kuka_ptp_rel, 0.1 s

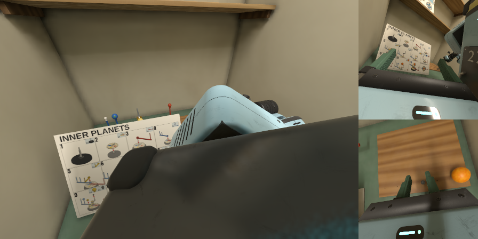R joints -37 -1 94 124 -112 68 -2, -53 -666 132, 32 -56 -76, -86 -51 2, 36. L joints 3 -2 -11 131 -85 70 -64, 289 -1 180, 15 -94 29, -98 -10 18, 110. Torso joints 427. Base. Head -80 37. Camera 118 -86 551, 14 -79 -59, -98 -18 0

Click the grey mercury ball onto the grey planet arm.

R: PTP_REL {A1 1.41, A2 -0.90, A3 -1.88, A4 -1.14, A5 -1.93, A6 -1.70, A7 -1.22}
